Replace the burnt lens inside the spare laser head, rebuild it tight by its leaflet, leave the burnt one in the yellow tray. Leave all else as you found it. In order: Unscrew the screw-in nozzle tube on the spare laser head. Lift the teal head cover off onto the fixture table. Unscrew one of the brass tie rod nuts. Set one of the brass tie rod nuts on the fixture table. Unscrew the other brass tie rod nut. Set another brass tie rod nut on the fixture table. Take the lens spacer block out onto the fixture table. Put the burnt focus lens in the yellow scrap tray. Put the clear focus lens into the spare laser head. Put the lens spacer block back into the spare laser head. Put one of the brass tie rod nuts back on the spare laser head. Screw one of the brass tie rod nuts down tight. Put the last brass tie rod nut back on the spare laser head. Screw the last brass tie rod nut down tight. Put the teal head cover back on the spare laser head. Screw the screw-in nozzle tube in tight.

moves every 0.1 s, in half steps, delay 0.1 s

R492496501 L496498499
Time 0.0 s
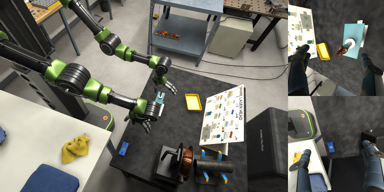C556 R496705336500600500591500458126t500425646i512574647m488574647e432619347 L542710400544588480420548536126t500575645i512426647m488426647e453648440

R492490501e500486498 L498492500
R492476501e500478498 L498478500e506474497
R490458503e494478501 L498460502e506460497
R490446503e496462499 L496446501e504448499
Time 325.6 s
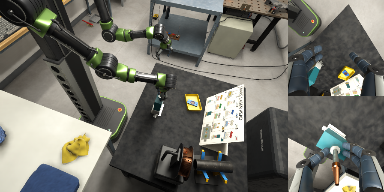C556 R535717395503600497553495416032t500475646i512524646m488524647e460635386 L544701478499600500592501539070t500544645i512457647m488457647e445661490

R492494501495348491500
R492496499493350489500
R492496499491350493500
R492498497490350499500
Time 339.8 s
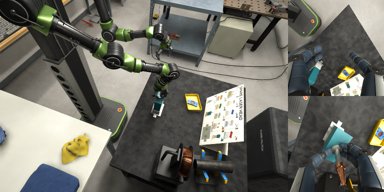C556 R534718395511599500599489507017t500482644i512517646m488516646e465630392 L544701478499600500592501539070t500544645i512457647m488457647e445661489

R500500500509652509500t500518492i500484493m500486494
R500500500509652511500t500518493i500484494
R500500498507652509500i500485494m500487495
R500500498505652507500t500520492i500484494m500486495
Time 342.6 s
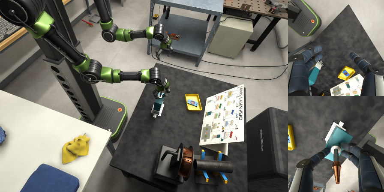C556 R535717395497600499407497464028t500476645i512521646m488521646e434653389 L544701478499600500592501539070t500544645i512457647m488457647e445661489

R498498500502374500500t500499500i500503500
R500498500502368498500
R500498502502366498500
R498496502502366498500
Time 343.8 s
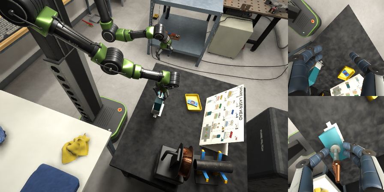C556 R535718395505600498579495439032t500475645i512524646m488524647e464631387 L544701478499600500592501539070t500544645i512457647m488457647e445661490

R494500499498464498500
hold
R496498499
hold
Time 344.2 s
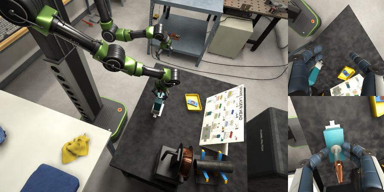C556 R535718395508600499593493463032t500475645i512524646m488524647e466628389 L544701478499600500592501539070t500544645i512457647m488457647e445661490

hold
hold
Rt500504500i500496500m500495500
hold
Ri500496500m500495500
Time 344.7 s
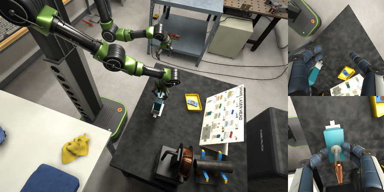C556 R535718395507600499593493463028t500477645i512522646m488522647e466628389 L544701478499600500592501539070t500544645i512457647m488457647e445661490

Rt500504500i500496500m500496500
Rt500503499i500498499m500497499
Rt500515494i500489496m500489495
Rt500525487i500481492m500480491
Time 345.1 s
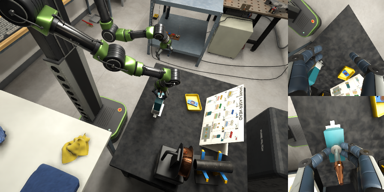C556 R534718395507600499593493463021t500480645i512519646m488518646e466628389 L544701478499600500592501539070t500544645i512457647m488457647e445661490

Rt500528485i500478491m500478490
R498496500500508498500t500529484i500477490m500477490
R498496500502524500500t500530483i500476489m500476489
R498496500502544502500
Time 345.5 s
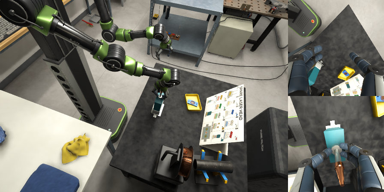C556 R534718395508600499592493461017t500482643i512517645m488516645e466629389 L544701478499600500592501539070t500544645i512457647m488457647e445661490

R500496500503566505500
R500496500503582506500
R500496500503590506500
R500496500501594504500
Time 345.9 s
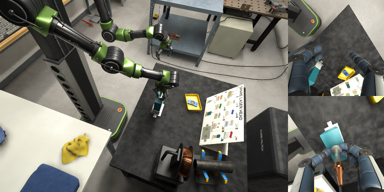C556 R534718395505600498575495435017t500482643i512516645m488516645e464631387 L544701478499600500592501539070t500544645i512457647m488457647e445661490

R500496500502594502500
R500496498502594500500
R498496498502594500500
R498496498502590500500
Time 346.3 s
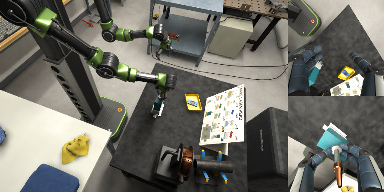C556 R535718395501600496524496403017t500482643i512516645m488516645e453641385 L544701478499600500592501539070t500544645i512457647m488457647e445661490

R498496498502580498500
R498496498500566498500
R498496498500552498500
R498496498500536498500
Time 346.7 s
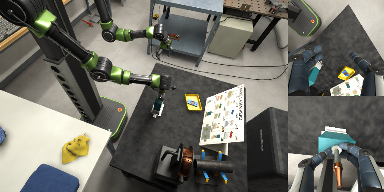C556 R535718396499600496480496402017t500482643i512516645m488516645e446646386 L544701478499600500592501539070t500544645i512457647m488457647e445661490

hold
hold
hold
hold
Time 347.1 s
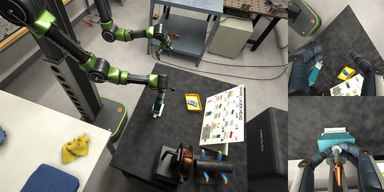C556 R535718396499600497470497405016t500482643i512516645m488516645e444647386 L544701478499600500592501539070t500544645i512457647m488457647e445661490

R498494498500530500500
R498494498500554500500
R498494498502552500500
hold
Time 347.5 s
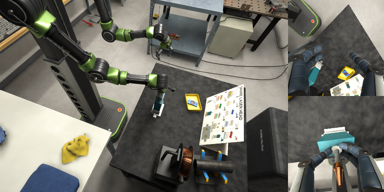C556 R535718396499600497459496409017t500482643i512515645m488517646e443648386 L544701478499600500592501539070t500544645i512457647m488457647e445661490

Rt500528485i500480491m500474488
hold
Ri500482492
Rt500527486
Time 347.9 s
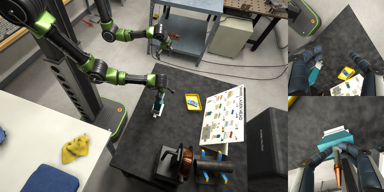C556 R536718395499600498447497415016t500483643i512514645m488518646e441650386 L544701478499600500592501539070t500544645i512457647m488457647e445661490

Rt500514494i500491496m500486495
R492494499t500499500i500499500m500499500
Rt500499500i500501500m500501500
R492492501500502500500t500498500i500503500m500502500
R494482501t500498500i500504500m500504500
R496464499t500492500i500511500m500509500
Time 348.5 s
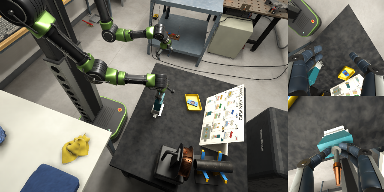C556 R535718395499600498447497415022t500479644i512516646m488519646e440650386 L544701478499600500592501539070t500544645i512457647m488457647e445661490

R514456488t500481501i500521500m500517500
R542464472t500485501i500518501m500515500
R563476452500502500500
R569486437500504500500t500497501
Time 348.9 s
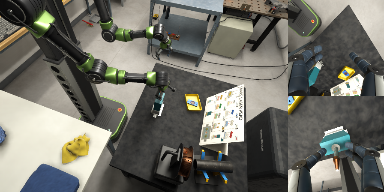C556 R539711393499600498447497416055t500463645i512535646m488535646e446646385 L544701478499600500592501539070t500544645i512457647m488457647e445661490

R541488427500508500500
R493488418500514498500
R446486412500522498500
R412484407500526498500
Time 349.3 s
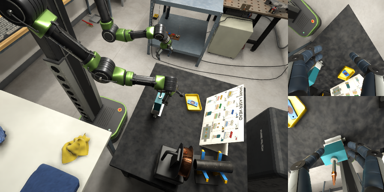C556 R546710382498600498443497418059t500461646i512538646m488537646e451642381 L544701478499600500592501539070t500544645i512457647m488457647e445661489

R398482405498528498500
R394484404500530500500
R396484405500530500500
R399484403500530500500
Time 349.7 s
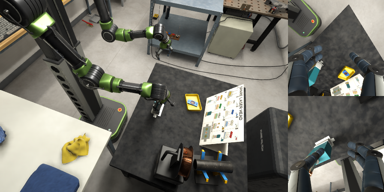C556 R528707364499600498429499430059t500461646i512538646m488538646e431654377 L544701478499600500592501539070t500544645i512457647m488457647e445661490

R398484405500530500500
R396484405500530500500
R396484405500530500500
R396484405500530500500
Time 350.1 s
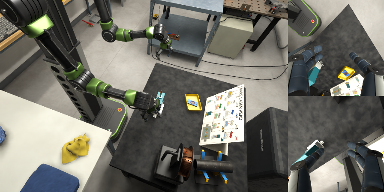C556 R512704348500600499418499443059t500461646i512538646m488538646e418658376 L544701478499600500592501539070t500544645i512457647m488457647e445661489

R396484405500528500500
R396484405500528502500
R414488423500524502500
R448492452
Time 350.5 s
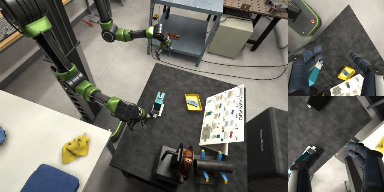C556 R496702333500600500410500456059t500461646i512538646m488538646e411660376 L544701478499600500592501539070t500544645i512457647m488457647e445661489

R476496481
hold
hold
hold
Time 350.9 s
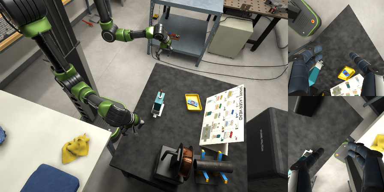C556 R490701327500600500407500462059t500461646i512538646m488538646e409660376 L544701478499600500592501539070t500544645i512457647m488457647e445661489

hold
hold
R500500502
hold
